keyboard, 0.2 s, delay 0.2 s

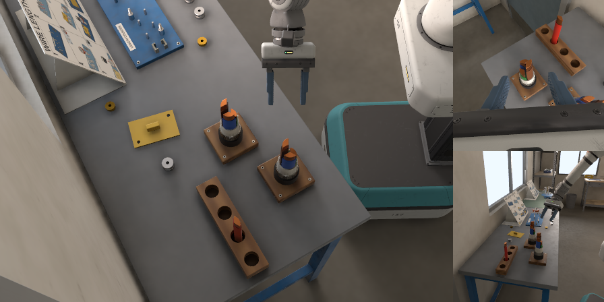R 90 998 575, -1 70 -71, -100 -1 1, 59. Camera 1268, -4 91 41, 100 4 0

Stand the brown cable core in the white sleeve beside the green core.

-
